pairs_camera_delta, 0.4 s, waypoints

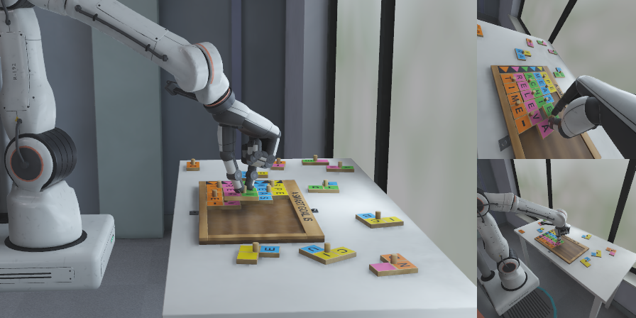R 13 49 1522, 1 97 23, 78 -15 61, 0, tips 21 52 177, 23 79 179, 9 64 92, -14 59 81, -31 58 74. Base. Camera 448, 0 -98 -22

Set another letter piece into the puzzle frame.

position x=+0 y=+13 z=+1 rotation rx=-0.9 ry=-0.2 rz=+0.3 thumb thumb_x=+1 thumb_y=+8 thumb_z=-2 index index_x=+1 index_y=-8 index_z=-2 middle middle_x=+0 middle_y=-1 middle_z=+0 ring ring_x=+0 ring_y=+0 ring_z=+0 little little_x=+1 little_y=+0 little_z=+1 | base forward=+0 left=+0 turn_left=+0.0
